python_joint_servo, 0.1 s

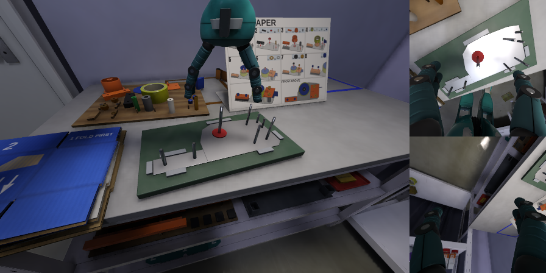R joints 96 86 -66 141 93 -91 8, 344 -250 275, 32 -12 -94, 35 94 0, 126, tips 0 -75 146, 12 74 147, -12 74 147. L joints 72 47 -55 100 -101 99 -11, 457 142 135, 0 -1 -100, 26 -96 1, 126, tips 0 75 146, 12 -74 146, -12 -74 146. Torso joints 486. Base. Head 28 40. Camera 183 40 253, 68 36 -64, 47 -88 0
right.servo_j([1.681, 1.501, -1.153, 2.464, 1.621, -1.587, 0.138])
right.gripper.move(0.126)
right.move_thumb(0.000, -0.075, 0.146)
right.move_index(0.012, 0.074, 0.147)
right.move_middle(-0.012, 0.074, 0.147)
left.servo_j([1.251, 0.824, -0.953, 1.744, -1.757, 1.720, -0.197])
left.gripper.move(0.126)
left.move_thumb(0.000, 0.075, 0.146)
left.move_index(0.012, -0.074, 0.146)
left.move_middle(-0.012, -0.074, 0.146)
torso.move(0.486)
base.move(0.000, 0.000, 0.000)
head.move(0.487, 0.697)

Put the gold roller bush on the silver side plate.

left.servo_j([1.259, 0.826, -0.949, 1.745, -1.749, 1.727, -0.195])
left.gripper.move(0.112)
left.move_thumb(0.000, 0.063, 0.146)
left.move_index(0.012, -0.061, 0.146)
left.move_middle(-0.012, -0.061, 0.146)
head.move(0.487, 0.696)
